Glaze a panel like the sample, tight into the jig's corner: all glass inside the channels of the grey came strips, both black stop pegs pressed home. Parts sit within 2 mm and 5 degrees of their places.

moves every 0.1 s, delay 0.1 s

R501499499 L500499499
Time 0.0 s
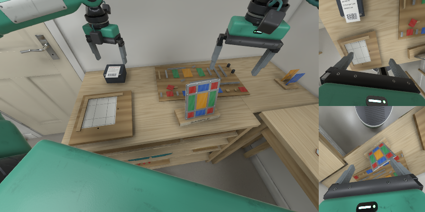C552 R553556330501600500403501524110e631516280 L448572367500600499597500475110e370529319 E515552

B500499503
B500497511
R500500498 B501493521
B502490532
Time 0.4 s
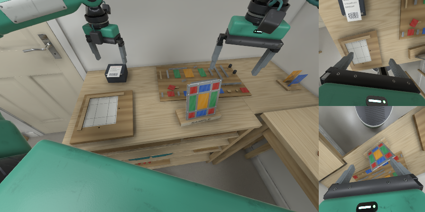C552 R553556330501600499403501524110e631516279 L448572367500600499597500475110e370529320 E515552

B502486543
R501499499 B503484552
L501499498 B503481560
B504479568
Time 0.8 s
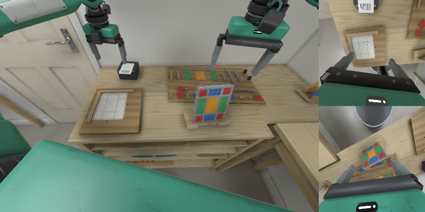C552 R553556330501600499403501524110e631516277 L448572367500600499597500475110e371529322 E515552

B504477574
B505476578
B505475580
B505474583
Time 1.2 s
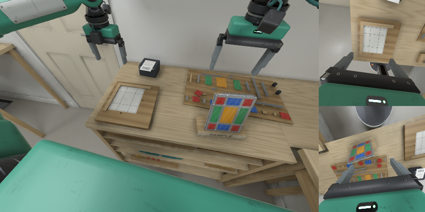C552 R553556330501600499403501524110e631516276 L448572367500600499597500475110e372529323 E515552

B505474583
B505475581
B505476577
B504478572
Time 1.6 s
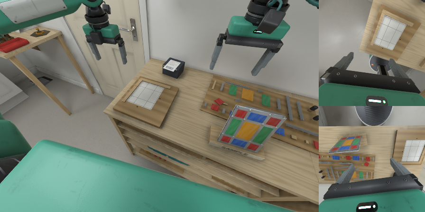C552 R553556330501600499403501524110e631516276 L448572367500600499597500475110e372529323 E515552

B504480566
B503482559
B503484550
B502487541
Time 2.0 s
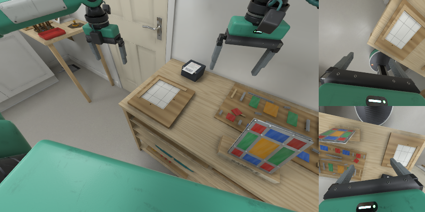C552 R553556330501600499403501524110e631516280 L448572367500600499597500475110e370529319 E515552

B501491530
B501494519
B501497508
hold
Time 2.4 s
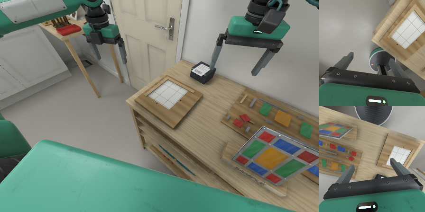C552 R553556330501600499403501524110e631516280 L448572367500600499597500475110e370529319 E515552

hold
hold
hold
E492500
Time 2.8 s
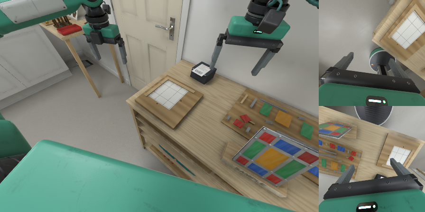C552 R553556330501600499403501524110e631516280 L448572367500600499597500475110e370529319 E515552

E469500
E436500
E403500
E382500
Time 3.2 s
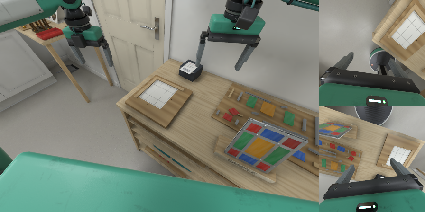C552 R532556339501600500400501504110e618516306 L422572354500600499600500495110e355529291 E503552

E377500
E392500
E422500
hold
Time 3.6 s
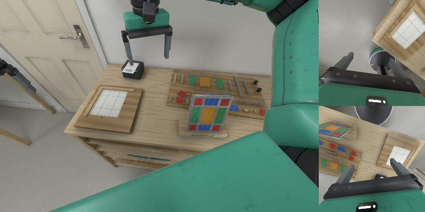C552 R485556343501600500408501462110e577516349 L378572310500600499593500538110e344529225 E478552

hold
hold
hold
hold
hold
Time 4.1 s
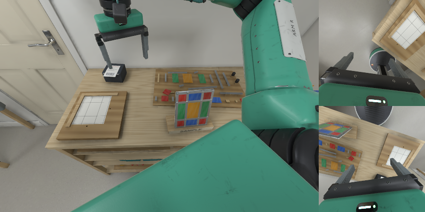C552 R473556341501600500412501452110e564516357 L371572297501600499588500547110e345529209 E472552

hold
R511504505500502500500 L502499488
R521510511500504500500 L502499474
R533516517500505500500 L502499459
R541520521500505500500e541519498 L502498449
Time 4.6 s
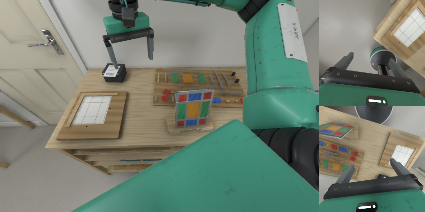C552 R479559344501600500410501456110e568518357 L371572290500600499588500547110e345530204 E472552

R546522524500505500500e546521495 L502499444
R546522525500505500500e545521492 L503499445
R545523525500505500500 L502500451
R544523525500504500500 L502499460
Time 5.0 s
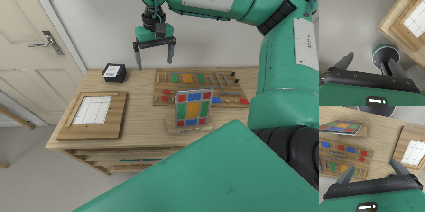C551 R499569356500600499407500463110e591529354 L371572266500600500588500547110e346541180 E472552

R545522526501505500500 L501499472
R546522525501505499500 L501499483
R546523525500505499500e535518482 L501500492
R545523525500505500500e532517481
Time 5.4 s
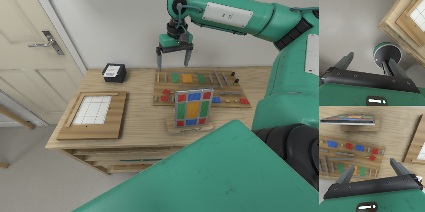C551 R517579367501600500405500470110e607538347 L372572258501600500588500547110e348545173 E472552

R545522525501505500500e530515480 L501499499
R545522525501505500500
R545522525500505500500
R545522524500505500500
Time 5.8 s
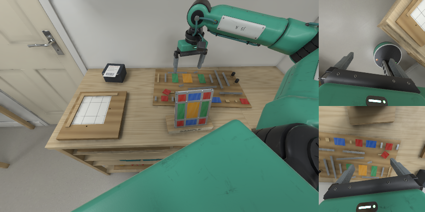C551 R533588377500600500403500476110e617543340 L372572258501600499588500547110e348545173 E472552

R545522524500505499500
R545522524501504499500
R545522525501504500500
R545522524501505500500
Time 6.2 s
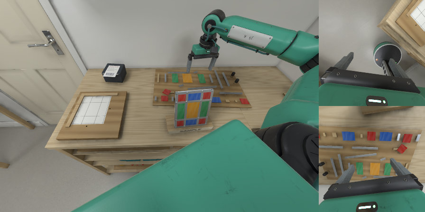C551 R552597387500600500402500482110e626549333 L372572258501600499588500547110e348545173 E472552

R544522524500505500500
R544522524500505499500
R545522525501505499500
R545520525501505500500
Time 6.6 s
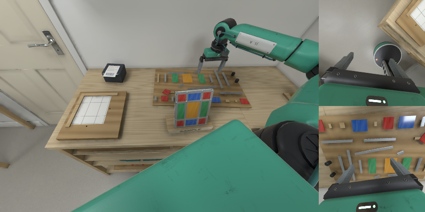C551 R570607398500600499401500489110e631553327 L372572258501600499588500547110e348545173 E472552

R546516525501505500500
R545512524501505500500
R540507522501505500500
R532504518500505499500e496496505 Le500500501
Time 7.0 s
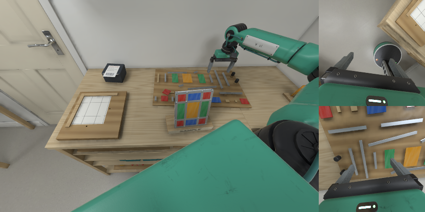C551 R591614410499600500400499497110e632554326 L372572258501600499588500547110e348545173 E472552

R522501513500505499500
R514499508501504500500
R507499502501503500500
hold
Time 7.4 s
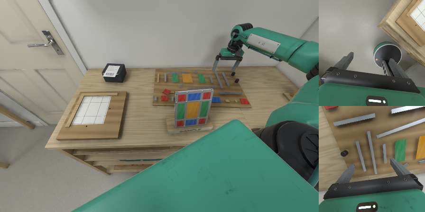C552 R598615414500600500400500503110e631553327 L372572258501600499588500547110e348545173 E472552

hold
hold
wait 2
R499498499 L500499497
hold
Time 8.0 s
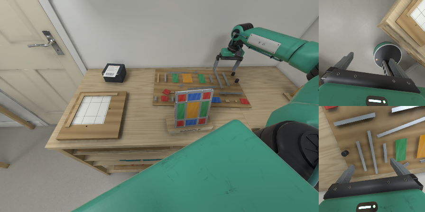C551 R598615414500600500400500504110e631553327 L372572258501600499588500547110e348545173 E472552

hold
hold
R500499499500500500460
R500499499500500500460
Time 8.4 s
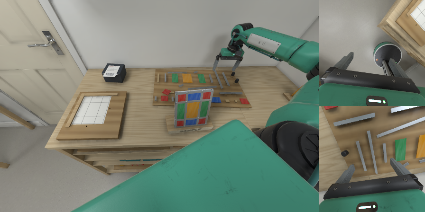C551 R598615414500600500400500504108e631553327 L372572258501600499588500547110e348546173 E472552

R500499499500500500460
R500498499500500500460
R500498499500500500460
R500499499500500500480
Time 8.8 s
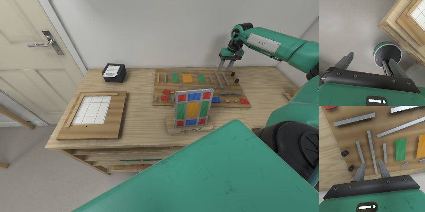C551 R598615414500600500400500504030e631553327 L372571258501600499588500547110e348546173 E472552

hold
hold
R499500498
R498507498500499500500
R498516498
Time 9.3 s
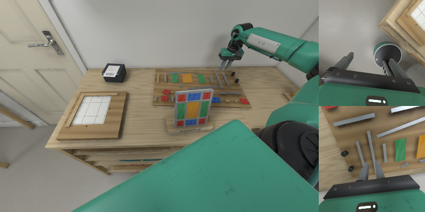C551 R597615414500600500400500504020e631553327 L372571258501600499588500547110e348546173 E472552

R497523498
R497525497
R497523497
R499519498
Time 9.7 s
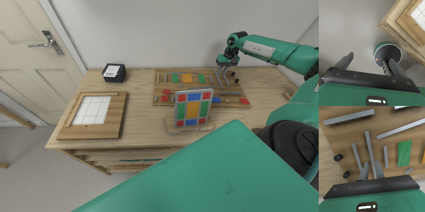C551 R596625414500600499400500503020e630554328 L372571258501600499588500547110e348546173 E472552

R500513499
R500509499
R500504499
hold
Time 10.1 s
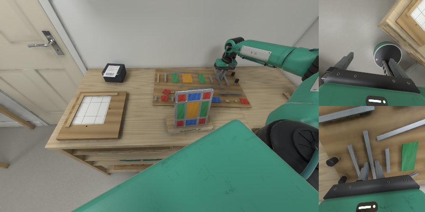C551 R596631414500600500400500503020e630555328 L372571258501600499588500547110e348546173 E472552

R500499499
hold
R500499499500499500480
hold
hold
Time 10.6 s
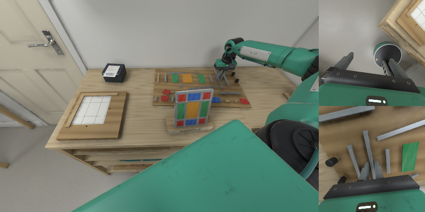C551 R596631414500600500400500502009e630555329 L372572258501600499588500547110e348546173 E472552

hold
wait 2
R500487499
R498474499
R491464497
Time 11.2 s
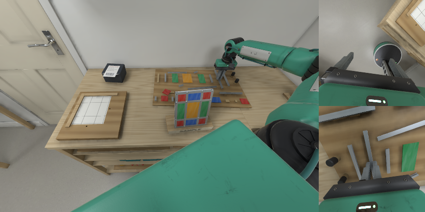C552 R596630413500600499400500502009e630555328 L372571258501600499588500547110e348546173 E472552

R482463493
R471468490
R461477487
R453487485
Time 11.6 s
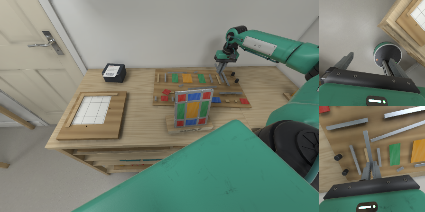C551 R587615411500600500400500502009e630553328 L372571258501600499588500547110e348546173 E472552

R448495483e489494512
R446499482e487492514
R445499482e485495517
R446499482e483497518
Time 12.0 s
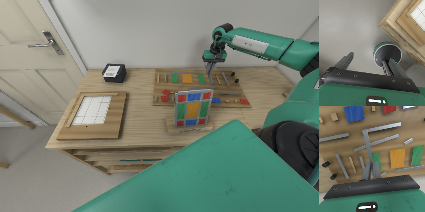C551 R566613404500600500400500502009e625551333 L372572258501600499588500547110e348546173 E472552

R446499482500499501500e480496520
R446499482e479495520
R446499481e475495522
R446499482
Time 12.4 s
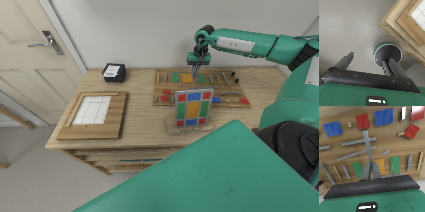C551 R543613396500600500400500501009e617549342 L372572258501600499588500547110e348546173 E472552

R446499482
R446499482500499500500
R446499482
R446498482e459493523
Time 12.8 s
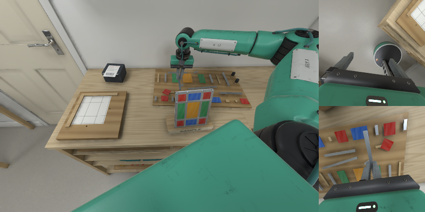C551 R523613390500600500400500501009e607548349 L372571258501600499588500547110e348546173 E472552

R446499482
R446499482
R447499482
R446499482500499501500
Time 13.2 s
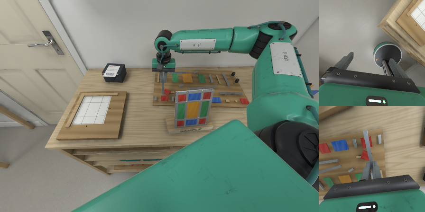C551 R500613382501600500400501500009e590546358 L372571257501600499588500547110e348546173 E472552

R446499482e450497514
R446499482e450495511
R447498482
R447499483
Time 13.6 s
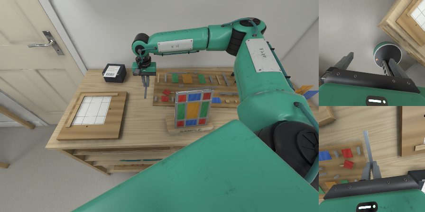C551 R477613375501600500400501500009e570545364 L372572257501600499588500547110e348546173 E472552

R447499483
R447500482500499501500
R447499482
R447498482e445500494
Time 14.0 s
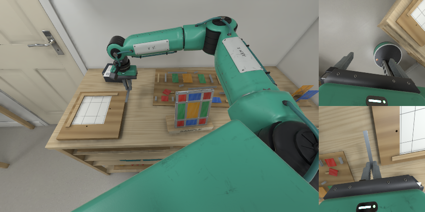C552 R455613368501600500400501499009e548545365 L372572257501600499588500547110e348546173 E472552

R447498482e445501491
R447499482e444501487
R447500482
R447499483
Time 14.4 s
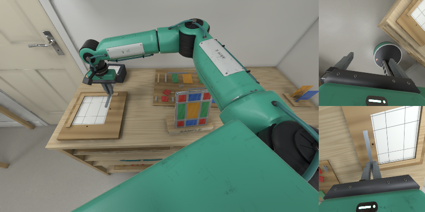C551 R432613360501600500400501499009e525546361 L372572257501600499588500547110e348546173 E472552

R447498483500499501500
R449503483
R452509484
R460515487
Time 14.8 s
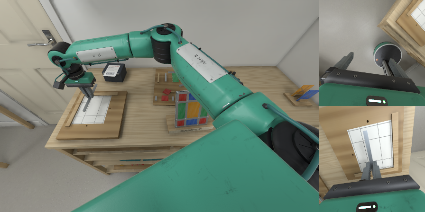C551 R410612353500600499400500498009e503547352 L372571257501600499588500547110e349545173 E472552

R471520490
R483518495
R492512498
R498505499500499500500
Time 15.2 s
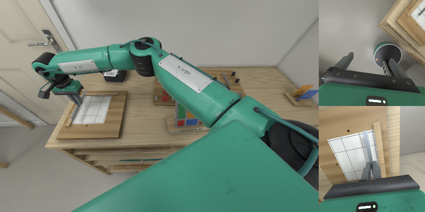C551 R396620348500600500400500498009e489554343 L372571258501600499588500547110e349545173 E472552

hold
R501499499
hold
hold
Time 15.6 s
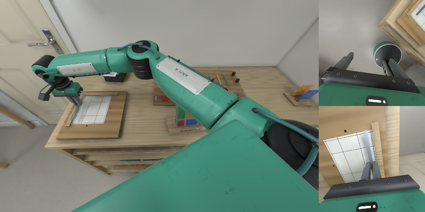C551 R395621348500600499400500497009e488554342 L372571257501600499588500547110e349545173 E472552

hold
R503499500
R504499499
hold
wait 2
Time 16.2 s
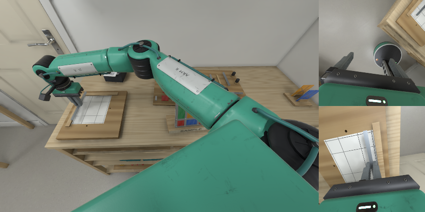C551 R396622348500600499400500497009e489554343 L372571257501600499588500547110e349545173 E472552

R501505498
R501511496
R501513496
R501512497501499500500
R501510499
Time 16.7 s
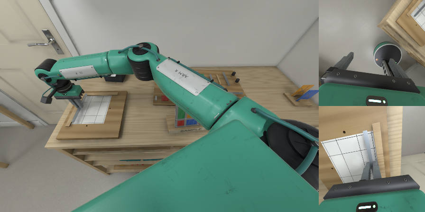C551 R395626347500600499400500497009e488557342 L372571257501600499588500547110e349545173 E472552

R501507501
R501503503
R502501503
hold
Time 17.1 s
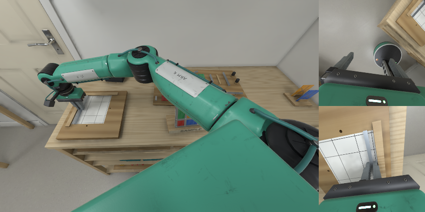C551 R395629347501600500400501496009e488558342 L372571257501600499588500547110e349545173 E472552

hold
R501499501
hold
hold
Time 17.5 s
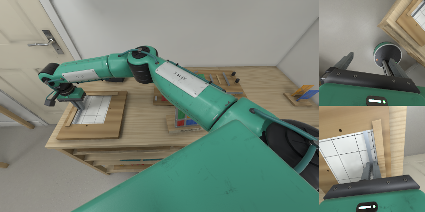C551 R395629348501600500400501496009e488559342 L372571258501600499588500547110e349545173 E472552

R502499501500500501510
R502499501500500501505
R501498500
R501493499
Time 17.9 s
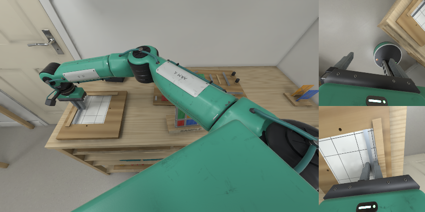C551 R395629348500600500400500497014e488559342 L372571258501600499588500547110e349545173 E472552

R503489499
R510491499
R516496499
R517500500
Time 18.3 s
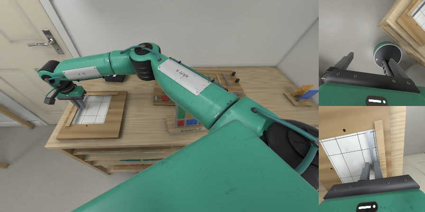C551 R398626348500600500400500497014e492556345 L372571258501600499588500547110e349545173 E472552

R514503499
R508506499
R501507499
R496504499
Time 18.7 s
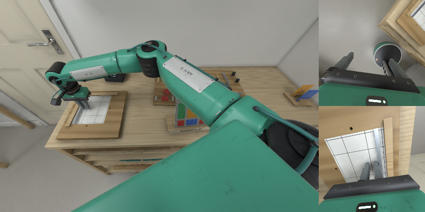C551 R402628348500600500400500497014e494557347 L372571257501600499588500547110e348545173 E472552

R493501499
R493499499
R494499499
R495499500
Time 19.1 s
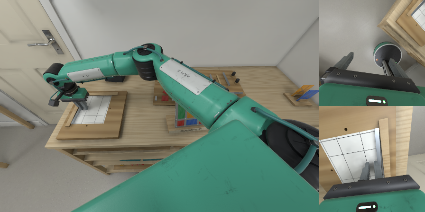C551 R399629348500600500400500496014e492558345 L372571257501600499588500547110e349545173 E472552

R496499500
hold
hold
R504498500
